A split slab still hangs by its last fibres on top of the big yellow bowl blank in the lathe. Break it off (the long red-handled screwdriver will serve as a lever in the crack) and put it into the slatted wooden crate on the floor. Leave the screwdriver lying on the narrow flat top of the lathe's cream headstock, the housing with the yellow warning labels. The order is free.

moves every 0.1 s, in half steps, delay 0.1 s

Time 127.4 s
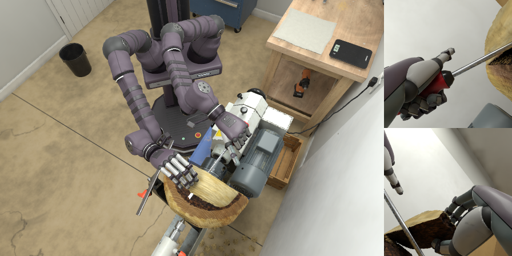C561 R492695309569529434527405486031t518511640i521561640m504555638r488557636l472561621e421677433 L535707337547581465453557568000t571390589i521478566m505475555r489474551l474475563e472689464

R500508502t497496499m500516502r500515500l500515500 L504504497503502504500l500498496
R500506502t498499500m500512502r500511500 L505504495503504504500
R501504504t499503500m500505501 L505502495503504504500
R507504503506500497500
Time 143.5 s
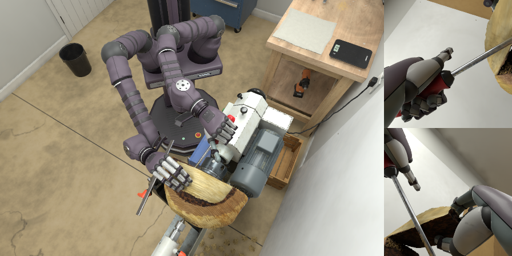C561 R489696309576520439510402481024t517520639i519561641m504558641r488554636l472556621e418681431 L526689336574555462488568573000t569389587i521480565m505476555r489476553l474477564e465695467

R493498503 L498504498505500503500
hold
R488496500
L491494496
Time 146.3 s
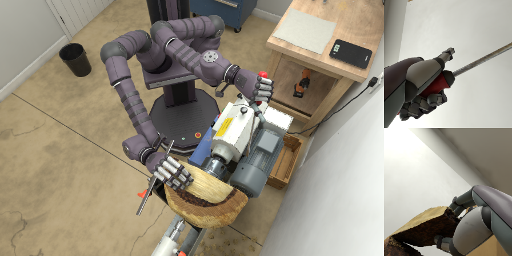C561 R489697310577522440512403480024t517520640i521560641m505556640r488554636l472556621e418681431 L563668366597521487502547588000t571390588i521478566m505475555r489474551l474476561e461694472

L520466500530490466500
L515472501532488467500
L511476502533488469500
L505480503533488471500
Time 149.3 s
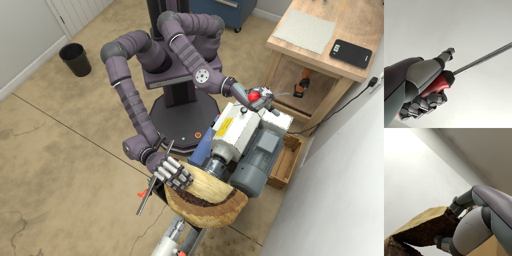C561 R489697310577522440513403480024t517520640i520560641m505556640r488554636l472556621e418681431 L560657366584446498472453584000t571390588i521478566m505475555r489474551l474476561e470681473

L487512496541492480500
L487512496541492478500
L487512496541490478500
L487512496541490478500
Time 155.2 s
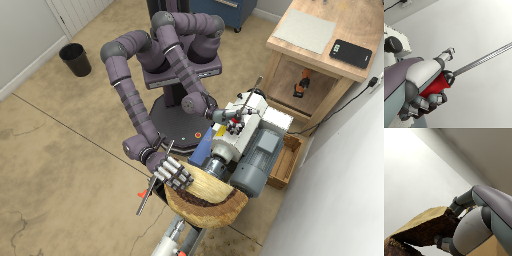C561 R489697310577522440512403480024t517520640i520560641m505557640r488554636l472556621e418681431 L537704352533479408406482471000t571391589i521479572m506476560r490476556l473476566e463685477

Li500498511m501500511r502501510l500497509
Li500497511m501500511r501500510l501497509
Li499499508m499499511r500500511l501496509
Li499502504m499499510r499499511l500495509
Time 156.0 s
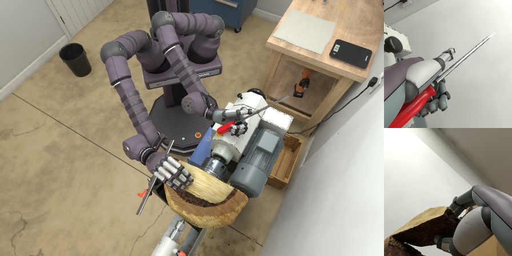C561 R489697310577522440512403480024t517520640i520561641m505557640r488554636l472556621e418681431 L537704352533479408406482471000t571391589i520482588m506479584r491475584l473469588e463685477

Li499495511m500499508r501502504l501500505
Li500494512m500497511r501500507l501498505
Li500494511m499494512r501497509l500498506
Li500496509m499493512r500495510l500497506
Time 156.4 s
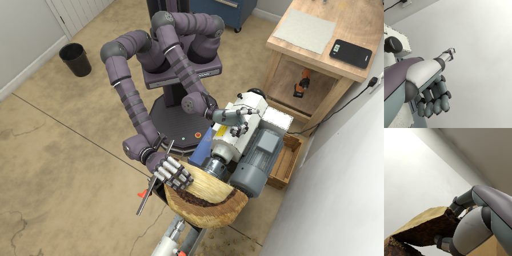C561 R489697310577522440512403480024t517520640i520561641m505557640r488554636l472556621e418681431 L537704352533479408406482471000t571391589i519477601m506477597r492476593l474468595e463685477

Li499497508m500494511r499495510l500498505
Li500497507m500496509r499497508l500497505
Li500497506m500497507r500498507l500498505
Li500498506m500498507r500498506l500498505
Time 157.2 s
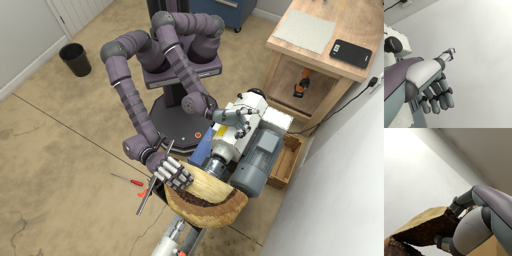C561 R489697310577522440512403480024t517520640i520561641m505557640r488554636l472556621e418681431 L537704352533479408406482471000t571391589i518470619m506467619r491469614l474461609e463685477

Re459524490 Lr499498505l500498504
Re455528488 Ll500498503
Re453532489 L502498502
Re453536487
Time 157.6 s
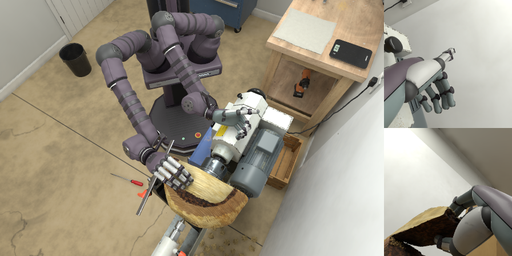C561 R489697310577522440512403480024t517520640i520561641m505557640r488554636l472556621e410685429 L537704352533479408406482471000t571391589i519468623m505466624r490467619l474458613e463685477

Re455540486
Re457542486
Re459546486
R503498504e460550485
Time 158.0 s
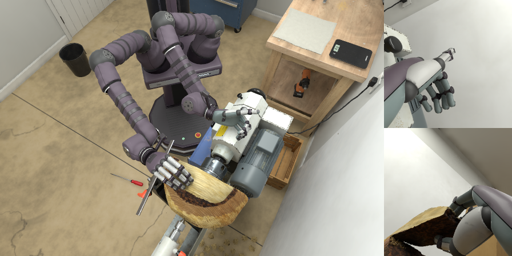C561 R489697310577522440513403480024t517520640i520561641m505557640r488554636l472556621e402691428 L537704352533479408406482471000t571391589i519468623m505466624r490467619l473458614e463685477

Re461554487
Re465558486
Re467562486
Re471566485
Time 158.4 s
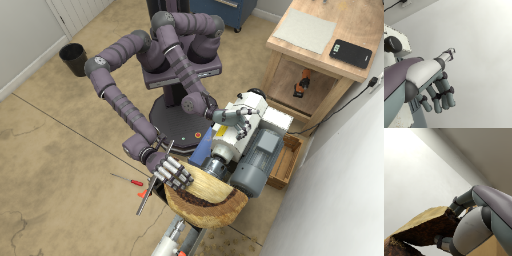C561 R489697310577522440513403480024t517520640i520561641m505557640r488554636l472556621e395700426 L537704352533479408406482471000t571391589i519468623m505466624r490467619l473458614e463685477

R500496502
hold
hold
hold
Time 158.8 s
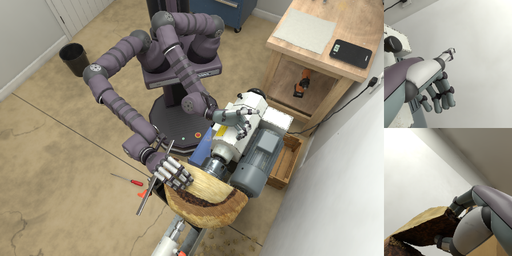C561 R489697310577522440513403480024t517520640i520561641m505557640r488554636l472556621e393705425 L537704352533479408406482471000t571391589i519468623m505466624r490467619l473458614e463685477

hold
L497468507
L494438509498500500500
R501496504 L496418511491498508500
L504422511483496516500
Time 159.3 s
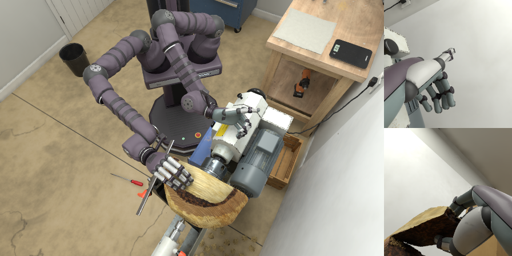C561 R489697310577522440513403480024t517520640i520561641m505557640r488554636l472556621e393705425 L536698353533479408406481471000t571391589i519468623m505466624r490467619l473458614e464681480

L518450509474496523500
L526478507469494528500
L532500506465494531500
L534504506464494533500
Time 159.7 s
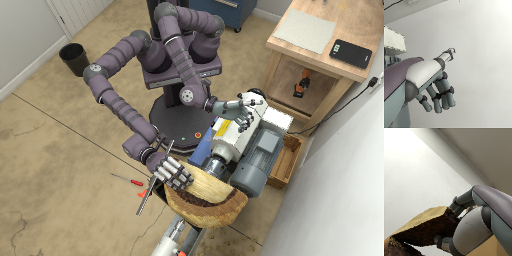C561 R489697310577522440512403480024t517520640i520561641m505557640r488554636l472556621e393705425 L539690354539470413411464472000t571391589i519468623m505466624r490467619l473458614e468677479

L534506508464492533500
L534506510466492533500
L534504510465490531500
L536502509465490531500
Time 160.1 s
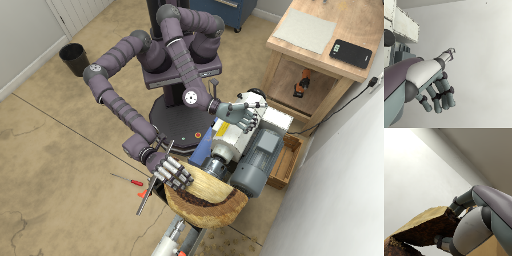C561 R489697310577522440512403480024t517520640i520561641m505557640r488554636l472556621e393705425 L545691355550461422421442479000t571391589i519468623m505466624r490467619l473458614e470677477

L539504511465488531500
L537504511465488531500
L537504513465488529500
L539502513465488529500
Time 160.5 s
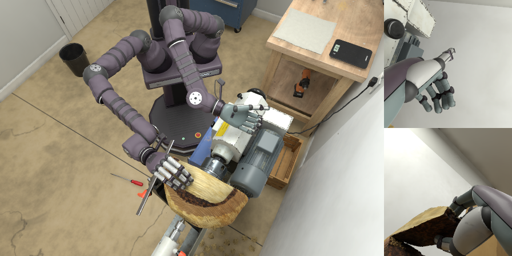C561 R489697310577522440512403480024t517520640i520561641m505557640r488554636l472556621e393705425 L552691357562457435435425488000t571391589i519468623m505466624r490467619l473458614e474677474

L538502515465486529500e517502482
Re501510496 L540502515465486531500
L538504515465486529500
L538504515465486529500
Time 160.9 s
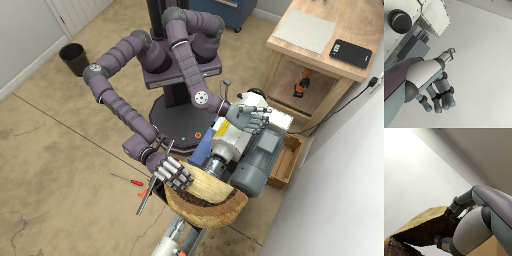C561 R489697310577522440513403480024t517520640i520561641m505557640r488554636l472556621e392706425 L559692360575457450450413500000t571391589i519468623m505466624r490467619l473458614e477677471

Ri499474488 L538504517465484529500
L538504517465482529500
L538504517465482529500
L540504517467482529500
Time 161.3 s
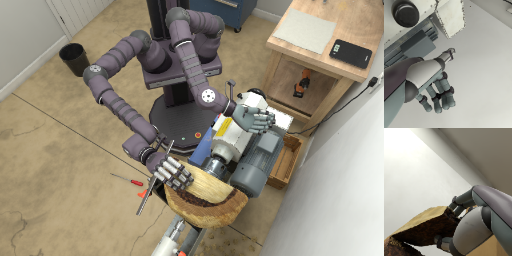C561 R489697310577522440512403480023t517520640i523561641m505556640r488554636l472556621e392706425 L566693363586462466465408515000t571391589i519468623m505466624r490467619l473458614e481675469

Rm500492497 L538504517467482529500
L538506519467482529500
L536506518465482529500
L536506518465480527500
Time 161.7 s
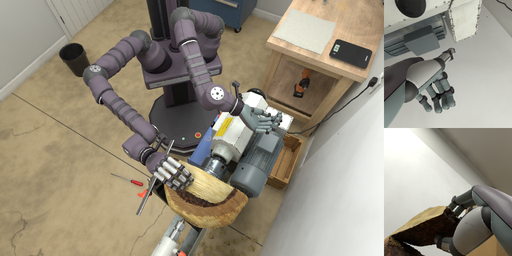C561 R489697310577522440512403480023t517520640i523561641m505556640r488554636l472556621e392706425 L573695366595473483479407531000t571391589i519468623m505466624r490467619l473458614e486674468

L534506518466480527500
L534506518466480527500
L532506520467480529500
L530506517468480526500
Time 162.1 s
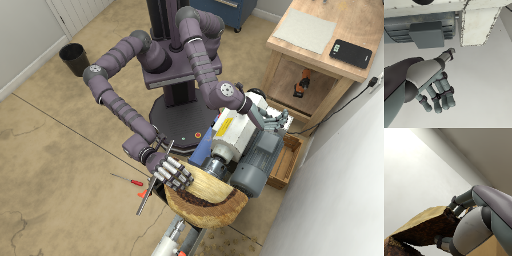C561 R489697310577522440512403480023t517520640i523561641m505556640r488554636l472556621e392706425 L579697369599487499489413548000t571391589i519468623m505466624r490467619l473458614e491672467

L521502512479486518500
L512502508490492510500
Rt500538487i496473487
hold
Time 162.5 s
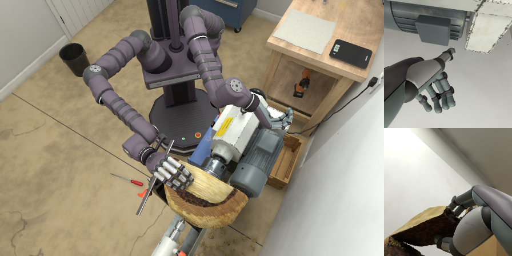C561 R489697310577522440512403480023t517520640i523561641m505556640r488554636l472556621e392706425 L582699371600498508494418557000t571391589i519468623m505466624r490467619l473458614e494671466

L503498504
hold
L507498507493496505500
L516502511482490514500
L525504514474482521500
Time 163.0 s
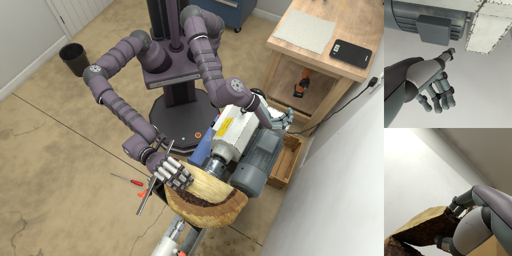C561 R489697310577522440512403480023t517520640i522561641m505556640r488554636l472556621e392706425 L583699372600500509494419559000t571391589i519468623m505466624r490467619l473458614e495671466

L529506515470478526500
L527506515469478528500
L528506517469478528500
L525506515469476528500
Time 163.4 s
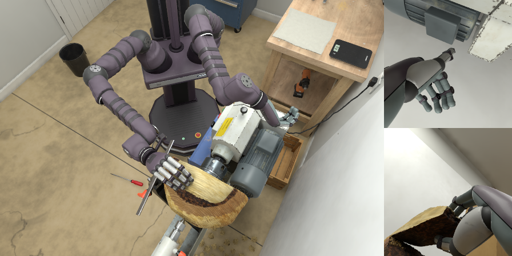C561 R489697310577522440512403480023t517520640i522561641m505556640r488554636l472556621e392706425 L587701374596518520498430571000t571391589i519468623m505466624r490467619l473458614e501669466

L525506514469476528500
L523506514469476528500
L521504514469476528500
Rt501538487 L521506514471474528500
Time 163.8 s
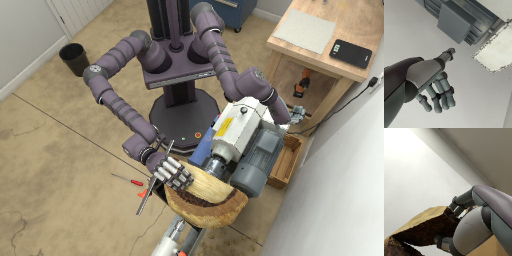C561 R489697310577522440512403480023t517520640i522561641m505556640r488554636l472556621e392706425 L591703377588538528497444583000t571391589i519468623m505466624r490467619l473458614e507667466

L521504512471474528500
L521504512471474528500
L518502511471474528500
L516504511471474528500
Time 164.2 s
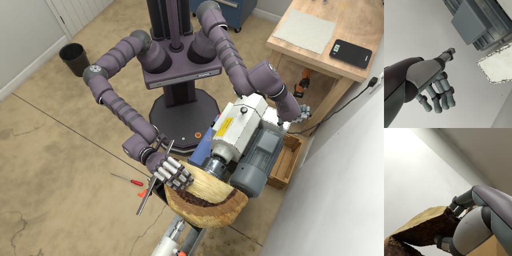C561 R489697310577522440512403480023t517520640i522561641m505556640r488554636l472556621e392706425 L593705378575557533492459591000t571391589i519468623m505466624r490467619l473458614e513666466

L516502509471474528500e528498499
L516502511471474530500e528498499
L514500510473474530500e531498500
L512500510473472530500
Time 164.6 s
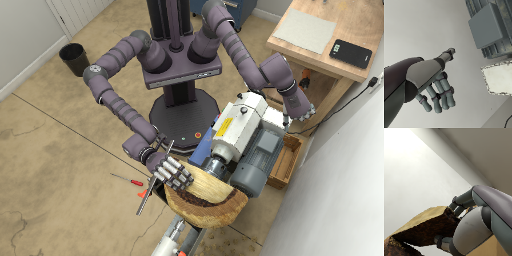C561 R489697310577522440512403480023t517520640i522561641m505556640r488554636l472556621e392706425 L595707380558575532483472595000t571391589i519468623m505466624r490467619l473458614e517665467

L512500510475472529500
L512500508475472529500
L512500508475472531500
L510498508475472531500
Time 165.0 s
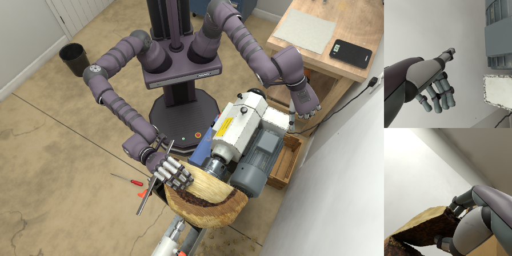C561 R489697310577522440512403480023t517520640i522561641m505556640r488554636l472556621e392706425 L596708380539588528471483594000t571391589i519468623m505466624r490467619l473458614e523664468

L510496508475472531500
L507498507477472531500
L507498507478472533500
L505498507480472532500
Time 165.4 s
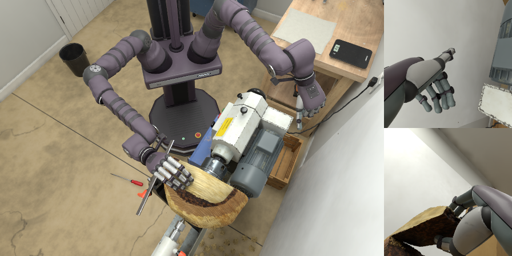C561 R489697310577522440512403480023t517520640i522561641m505556640r488554636l472556621e392706425 L596708381517597520458489590000t571391589i519468623m505466624r490467619l473458614e528663470

Rt502538487 L505496507481472530500
L503496507485476525500
L501496506488482521500
L501496506490488514500
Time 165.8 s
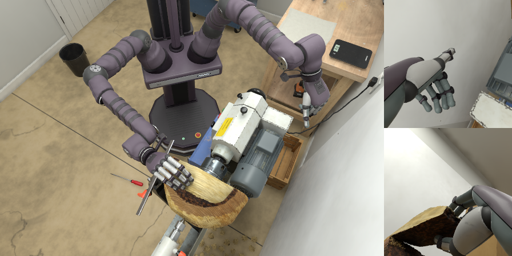C561 R489697310577522440513403480023t517520640i522561641m505556640r488554636l472556621e392706425 L596708381497599511446490584000t571391589i519468623m505466624r490467619l473458614e532662472

hold
hold
hold
hold
